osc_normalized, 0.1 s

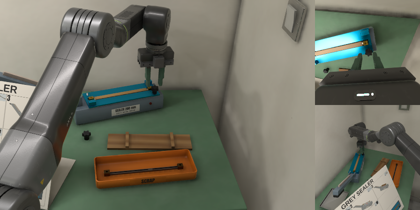R 817 21 109, 0 0 -100, 62 -79 0, 32. Base. Camera -238 -389 780, 78 29 -56, 38 -92 5

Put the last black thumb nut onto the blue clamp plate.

[-0.109, 0.052, 0.038, 0.000, 0.001, 0.245, 0.35, 0.000, 0.000, 0.000]
